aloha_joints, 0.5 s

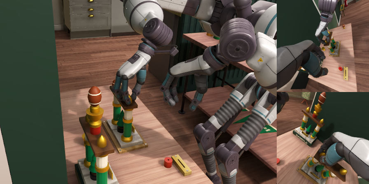R joints 134 17 -103 104 62 -72 85, 733 147 212, 0 0 -100, 99 15 1, 12, tips 19 45 152, 35 75 154, 9 79 154. L joints 87 71 -36 109 100 -79 -21, 656 361 295, 0 0 -100, -57 82 0, 39, tips 22 -28 153, 33 -87 154, 9 -88 154. Torso joints 377. Base. Camera 1096 944 698, -39 -79 -47, -91 41 6
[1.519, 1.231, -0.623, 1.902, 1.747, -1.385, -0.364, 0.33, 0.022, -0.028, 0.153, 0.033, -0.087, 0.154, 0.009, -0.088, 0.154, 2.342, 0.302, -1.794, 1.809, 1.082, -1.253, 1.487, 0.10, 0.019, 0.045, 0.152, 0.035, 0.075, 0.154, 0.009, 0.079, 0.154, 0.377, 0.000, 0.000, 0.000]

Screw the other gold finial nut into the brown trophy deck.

[1.517, 1.232, -0.623, 1.902, 1.747, -1.383, -0.365, 0.33, 0.022, -0.028, 0.153, 0.033, -0.087, 0.155, 0.009, -0.087, 0.154, 2.347, 0.222, -1.799, 1.762, 1.111, -1.456, 1.769, 0.00, 0.030, 0.079, 0.137, 0.030, 0.057, 0.146, 0.008, 0.062, 0.146, 0.378, 0.000, 0.000, 0.000]
